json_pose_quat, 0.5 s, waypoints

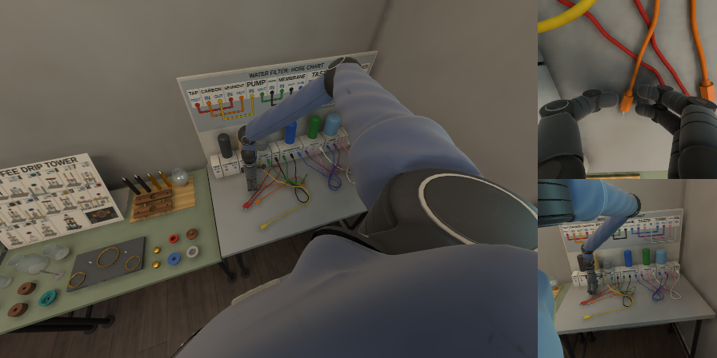R 720 -337 12, 2 1 -100, -91 42 -1, 26, tips 0 -25 158, 15 23 160, -15 23 160. Base. Head -34 52. Camera 120 -50 904, 51 -35 -79, -57 -82 0
{"arm": {"position": [0.720, -0.337, 0.012], "rotation": [0.009, -0.538, 0.843, 0.000], "gripper": 0.026, "thumb": [0.000, -0.025, 0.158], "index": [0.015, 0.023, 0.160], "middle": [-0.015, 0.023, 0.160]}, "base": [0.000, 0.000, 0.000], "head": [-0.601, 0.901]}

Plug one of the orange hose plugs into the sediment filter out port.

{"arm": {"position": [0.720, -0.338, -0.003], "rotation": [0.010, -0.539, 0.843, 0.002], "index": [0.015, 0.024, 0.160], "middle": [-0.015, 0.024, 0.160]}}
